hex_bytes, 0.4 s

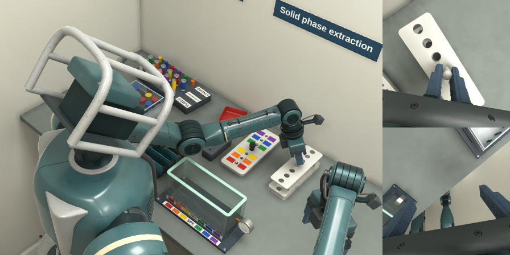R 347 912 621, 0 100 0, 34 0 -94, 110. L 407 1095 1048, 35 94 0, 3 -1 -100, 14. Base. Camera 1188, 4 68 73, 100 -6 0

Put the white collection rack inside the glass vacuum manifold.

80080080080080080000085D7FD720800800800FFF800800800
